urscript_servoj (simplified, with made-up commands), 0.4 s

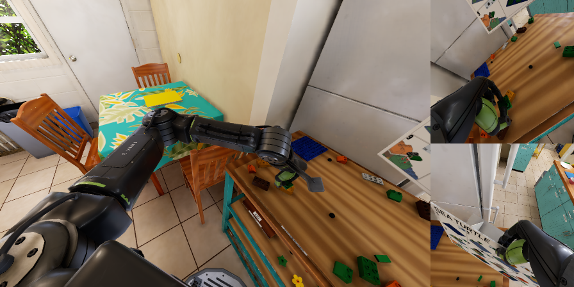R joints 133 52 -86 47 -103 113 -127, 478 -501 1288, 7 41 -91, 54 -78 -32, 0, tips 16 40 124, 21 53 125, 4 53 125, -12 52 121, -27 50 109. L joints 87 19 -85 110 59 -71 54, 434 -72 957, 0 0 -100, -76 65 0, 8, tips 18 -30 106, 18 -62 108, 6 -43 68, -10 -42 60, -22 -41 54. Torso joints 384. Base. Head 24 41. Camera 100 31 1361, 69 30 -66, 40 -92 0
right: servoj([2.3284, 0.9090, -1.5062, 0.8214, -1.8057, 1.9651, -2.2195])
right: rq_move(255)
right: set_thumb([0.016, 0.040, 0.124])
right: set_index([0.021, 0.053, 0.125])
right: set_middle([0.004, 0.053, 0.125])
right: set_ring([-0.012, 0.052, 0.121])
right: set_little([-0.027, 0.050, 0.109])
left: servoj([1.5182, 0.3293, -1.4813, 1.9204, 1.0338, -1.2444, 0.9403])
left: rq_move(235)
left: set_thumb([0.018, -0.030, 0.106])
left: set_index([0.018, -0.062, 0.108])
left: set_middle([0.006, -0.043, 0.068])
left: set_ring([-0.010, -0.042, 0.060])
left: set_little([-0.022, -0.041, 0.054])
set_torso([0.384])
set_base([0.000, 0.000, 0.0000])
set_head([0.4104, 0.7209])

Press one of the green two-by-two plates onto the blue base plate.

right: servoj([2.3308, 0.9079, -1.5058, 0.8218, -1.8057, 1.9677, -2.2184])
right: rq_move(254)
right: set_thumb([0.019, 0.059, 0.116])
right: set_index([0.020, 0.039, 0.118])
right: set_middle([0.004, 0.050, 0.123])
right: set_ring([-0.011, 0.049, 0.120])
left: servoj([1.5180, 0.3304, -1.4808, 1.9198, 1.0346, -1.2438, 0.9391])
left: rq_move(241)
left: set_thumb([0.018, -0.031, 0.105])
left: set_index([0.018, -0.058, 0.106])
left: set_ring([-0.010, -0.042, 0.059])
left: set_little([-0.021, -0.041, 0.054])
set_base([0.000, 0.003, -0.0170])
